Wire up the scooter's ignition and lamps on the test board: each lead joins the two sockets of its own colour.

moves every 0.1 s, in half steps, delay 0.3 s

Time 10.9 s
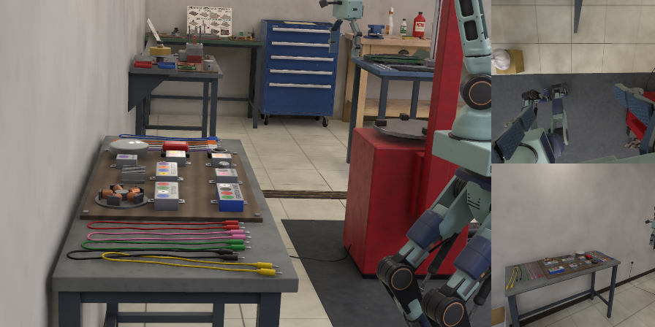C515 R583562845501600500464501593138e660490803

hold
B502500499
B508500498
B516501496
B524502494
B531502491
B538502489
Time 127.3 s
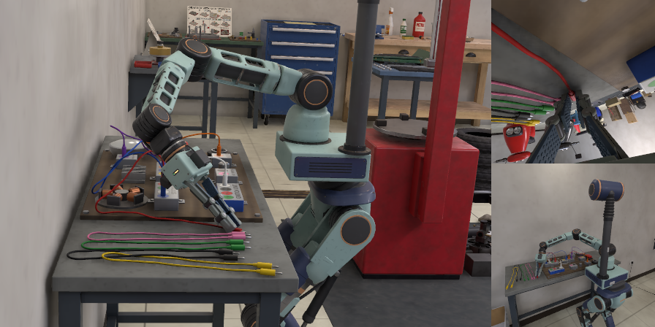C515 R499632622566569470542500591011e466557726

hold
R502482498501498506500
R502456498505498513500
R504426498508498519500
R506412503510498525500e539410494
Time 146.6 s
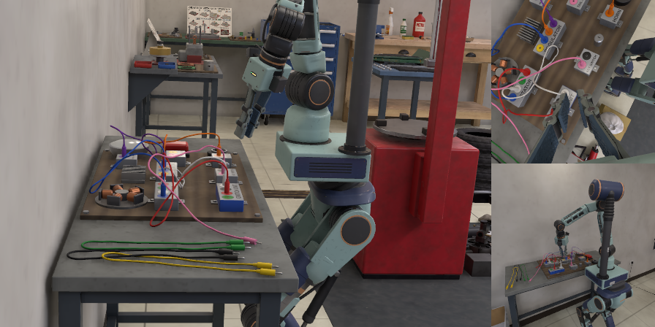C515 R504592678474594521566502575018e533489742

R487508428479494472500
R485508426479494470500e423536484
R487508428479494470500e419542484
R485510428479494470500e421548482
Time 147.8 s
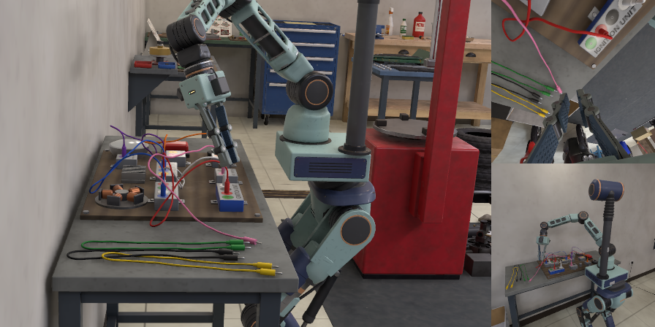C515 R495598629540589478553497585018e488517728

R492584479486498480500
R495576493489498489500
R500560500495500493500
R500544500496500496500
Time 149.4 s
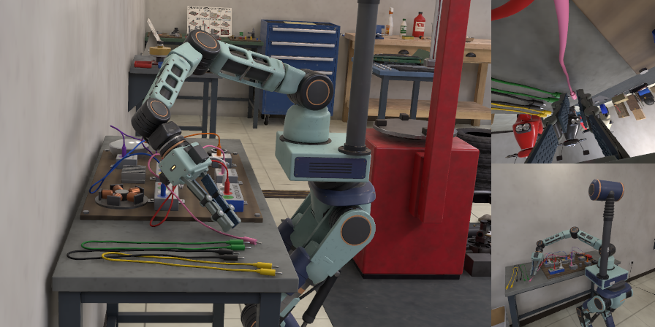C515 R498628613565568466547500588018e471551718

R506502537e486488535
R506500543e488482539
R504494541e492480535
R505486533e495480532
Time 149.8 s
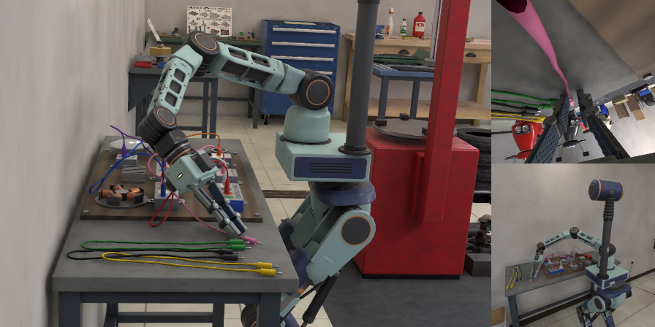C515 R501632614564568466547500588018e471552719

R503474514500504500500
R500468498502508500500
R497474490502514500500
R495482485500520500500
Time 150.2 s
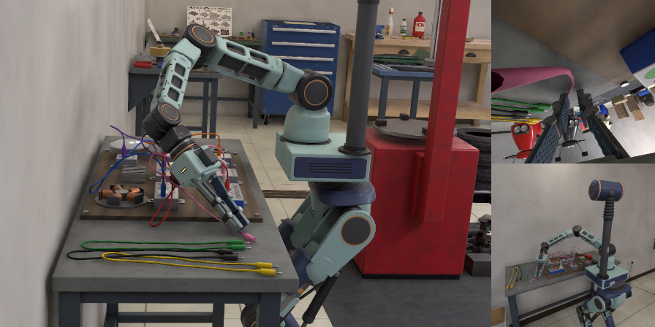C515 R503631623564568465547500588018e469548727

R495490487500518500500
R497492492500514500500
R498496496500508500500
hold
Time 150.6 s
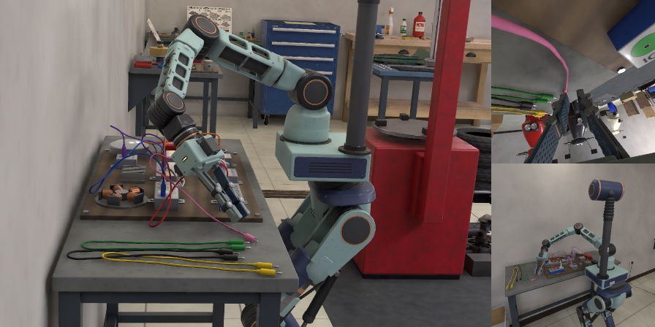C515 R502625621560569459556500583018e470542730

hold
hold
R504504496498506498500
R507506491498514498500
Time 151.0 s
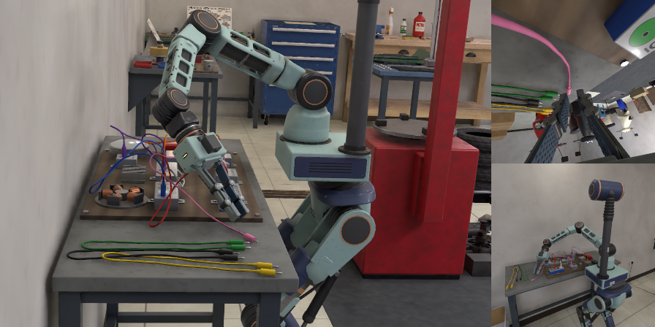C515 R502624620557569455562500579018e471539731

R509506491500518500500
R509506491500518500500
R511508491500520500500
R509508489500520500500
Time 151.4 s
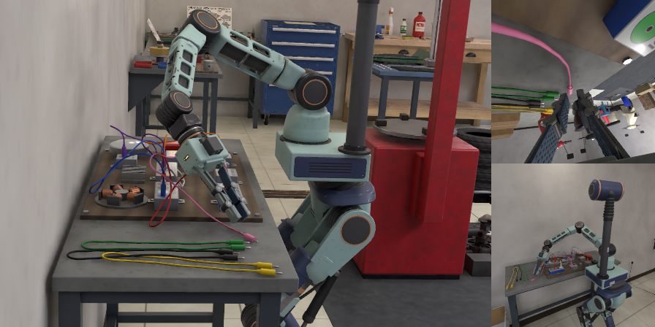C515 R503625619555568451567500575018e471539732

R511508487500518500500
R511512487498516500500
R511516487498510500500
R512520485500506500500
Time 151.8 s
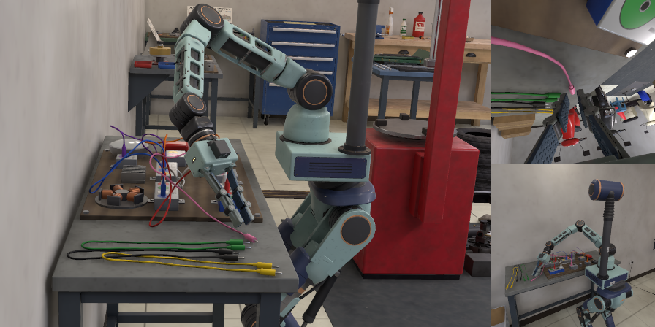C515 R505627617547568444577500564018e472535732

R510520485
R509518487
R505510492
hold
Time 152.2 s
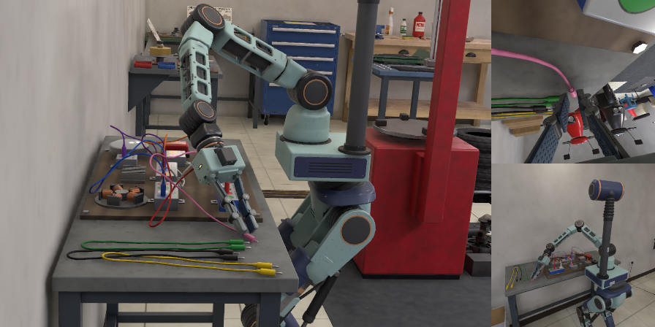C515 R508630614543568441581500559018e473535730

hold
R500502500500500500482
hold
hold
hold
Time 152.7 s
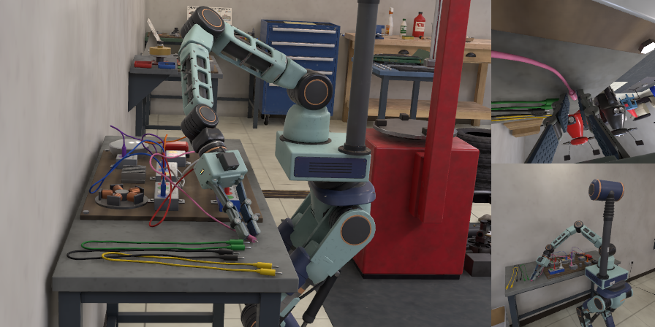C515 R508632613543568440581500559018e473537728

hold
hold
hold
hold
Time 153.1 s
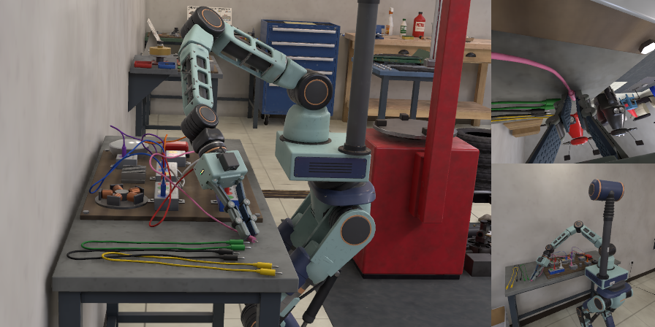C515 R508632613543568440581500559011e473537728

R500476500500496504500
R502450500497490510500e515466510
R504422500496484516500e527450513
R502406500494480519500
R502396504494478521500
R501398508494478523500
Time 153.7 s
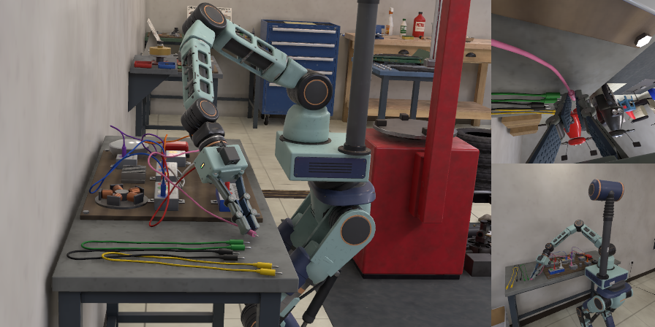C515 R508627613543569441579503561011e475533729

R496408520493476525500
R491426533493474525500
R481450548491474525500e509472549
R476468562491472525500
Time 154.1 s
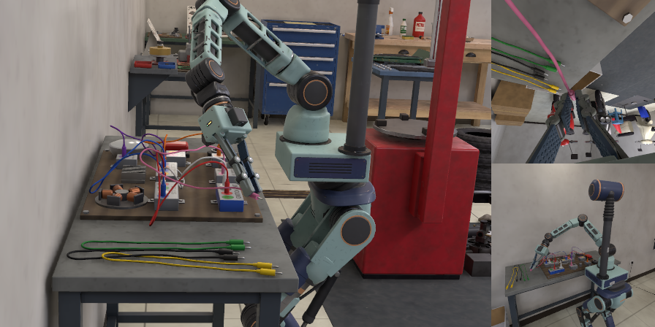C515 R509606614540573444567518572011e483520733

R473484572493472525500
R472494578493474525500
R470498581493474527500
R468500579493474525500e507494571
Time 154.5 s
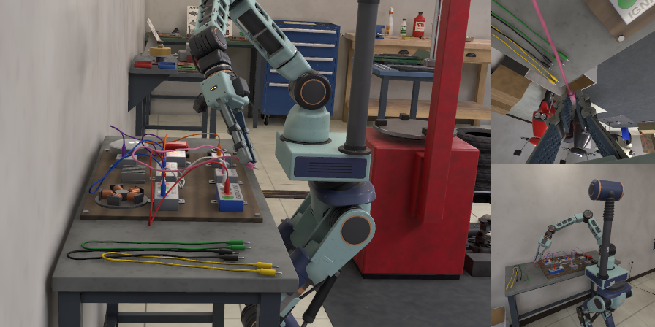C515 R505594624535577447546535582011e488512744

R470500579493472525500e507498571
R470500579493474525500e511498573
R467500583495474528500e514500576
R468500581495474526500
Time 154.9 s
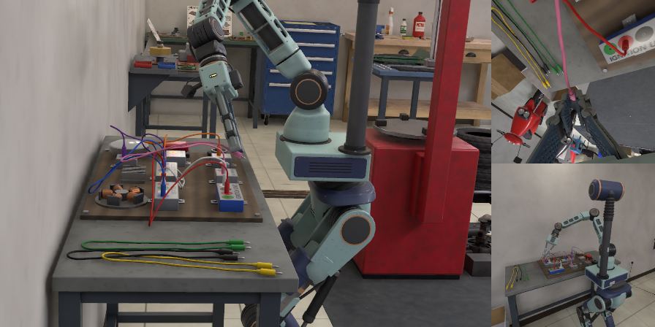C515 R499593641529581449521547586011e490508759

R468500581493474525500
R468500581493474525500
R470500581493474527500
R468500581493474527500e516528582
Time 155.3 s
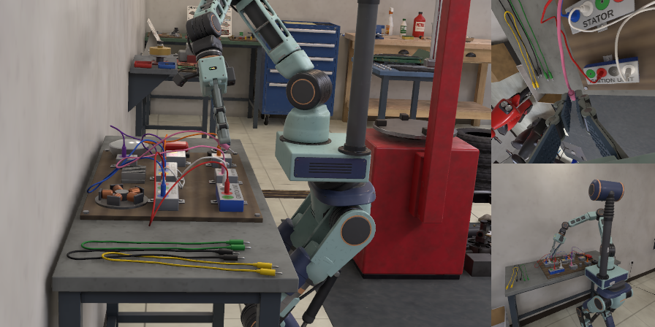C515 R492593659522584450494553585011e493508776

R468500581493474525500
R468500581495474526500
R468500579495474526500
R468500581493474525500
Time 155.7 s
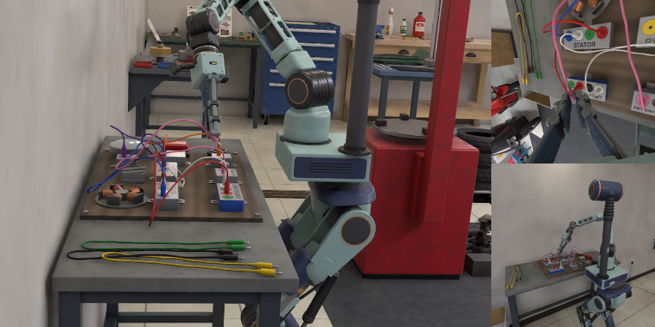C515 R485593677515584448466553577011e498512795

R466502583493474527500e528562583
R468502581493474527500
R466500581495474526500
R466500581495474526500
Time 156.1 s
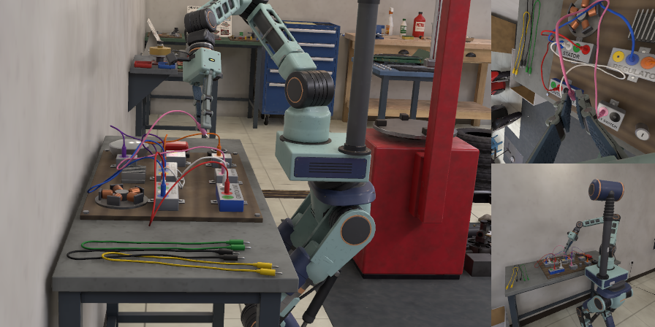C515 R478592694509584446442548565011e504522813

R466502579493474525500
R466502581493474527500
R466500581493474525500e532580545
R468500581495474526500e530580539
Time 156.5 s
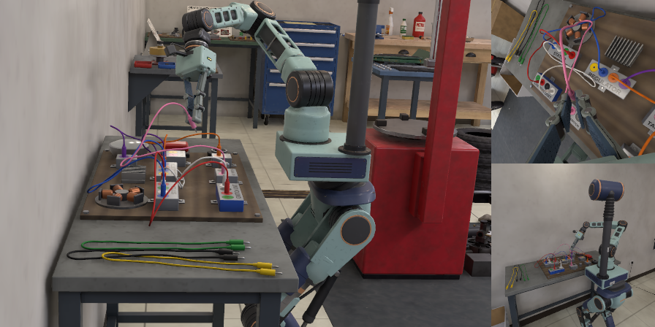C515 R471592712503582443421537549011e511536829

R466506579493474525500
R468514577493474527500
R471542565495476526500
R477570548496480522500e521584514
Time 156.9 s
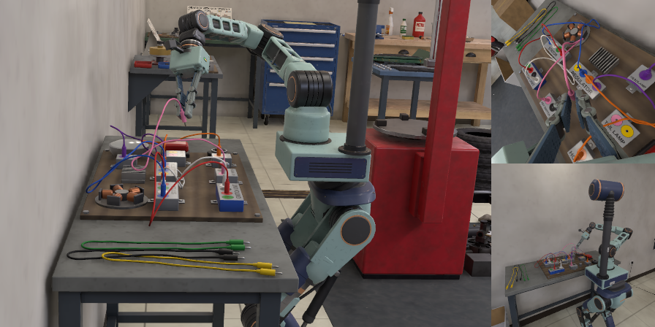C515 R463592730498578438407522530011e519554840

R485580527497486514500e515576510
R495580512499492508500
R500562500501496506500
R500540500502498504500
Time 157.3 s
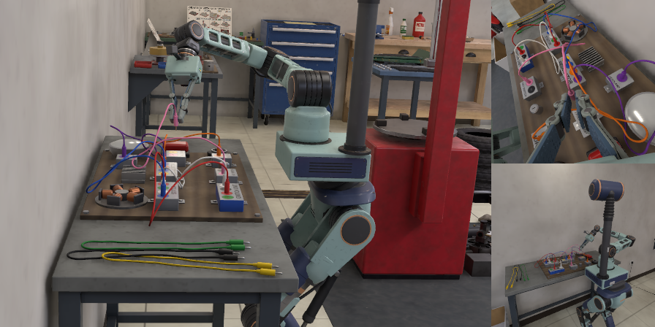C515 R457601744496574433401505512011e525573845

R502520500
hold
R500500500
hold
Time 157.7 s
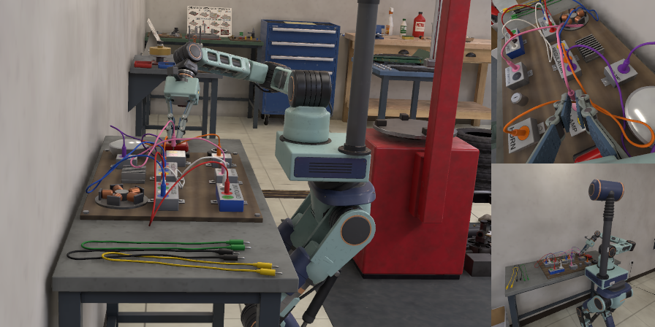C515 R456614745495573432400500507011e528582845

hold
hold
R499500506498500500500
R497500512e506514501
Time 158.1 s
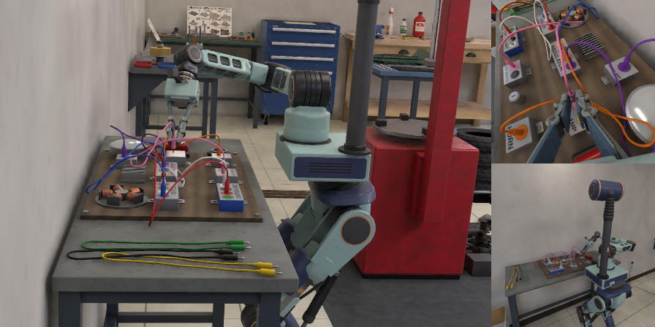C515 R456615745495574433400500507011e528582845

R497502510
R500506504
R500508500
R500508500
R500508500
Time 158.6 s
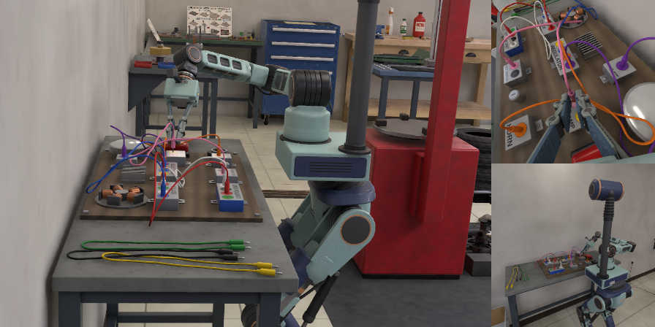C515 R456615747495573432400500507011e528584845

R500510500
R500510500
R500512500
hold
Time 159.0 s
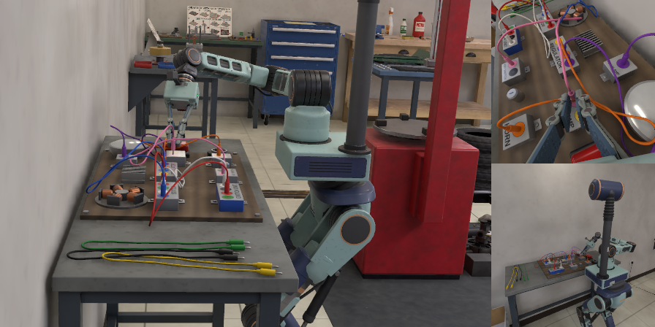C515 R456617747495573432400500507011e529585845

hold
hold
R500508500
R500514500
